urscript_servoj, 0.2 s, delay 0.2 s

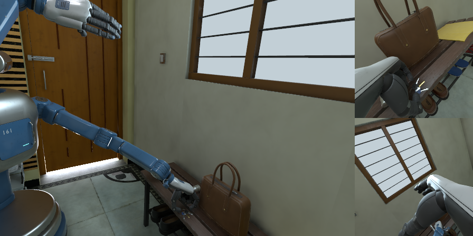R joints 105 28 -38 95 -105 77 -87, 664 3 905, 14 90 -40, 98 -8 16, 136, tips 21 -16 175, 30 148 177, 6 149 178, -18 150 173, -40 147 146. L joints 69 6 -67 33 31 -51 65, 1074 122 15, 14 -14 -98, -90 -42 -6, 28, tips 23 -32 157, 23 -101 157, 9 -62 105, -14 -57 94, -30 -55 85. Torso joints 23. Camera 1137 -772 780, -15 95 -26, 98 18 7
servoj([1.8327, 0.4901, -0.6651, 1.6604, -1.8293, 1.3521, -1.5224]) # right
rq_move(0) # right
set_thumb([0.021, -0.016, 0.175]) # right
set_index([0.030, 0.148, 0.177]) # right
set_middle([0.006, 0.149, 0.178]) # right
set_ring([-0.018, 0.150, 0.173]) # right
set_little([-0.040, 0.147, 0.146]) # right
servoj([1.2073, 0.1073, -1.1709, 0.5751, 0.5449, -0.8934, 1.1384]) # left
rq_move(202) # left
set_thumb([0.023, -0.032, 0.157]) # left
set_index([0.023, -0.101, 0.157]) # left
set_middle([0.009, -0.062, 0.105]) # left
set_ring([-0.014, -0.057, 0.094]) # left
set_little([-0.030, -0.055, 0.085]) # left
set_torso([0.023])

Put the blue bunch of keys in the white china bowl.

set_thumb([0.021, -0.015, 0.175]) # right
servoj([1.1986, 0.0989, -1.1693, 0.5521, 0.5400, -0.8696, 1.1336]) # left
rq_move(218) # left
set_thumb([0.023, -0.038, 0.155]) # left
set_index([0.024, -0.094, 0.155]) # left
set_middle([0.009, -0.062, 0.100]) # left
set_ring([-0.014, -0.057, 0.089]) # left
set_little([-0.029, -0.055, 0.081]) # left
